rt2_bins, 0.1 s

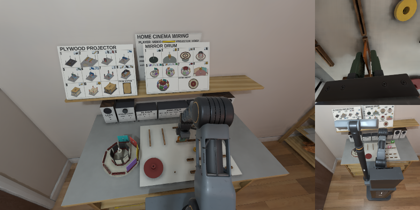R 497 -59 51, 0 0 -100, -100 -1 0, 18. Base. Head -6 39. Camera 25 158 740, 77 -8 -63, -10 -100 0

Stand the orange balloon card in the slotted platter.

0 128 128 127 128 128 128 206 128 128 128 128 128
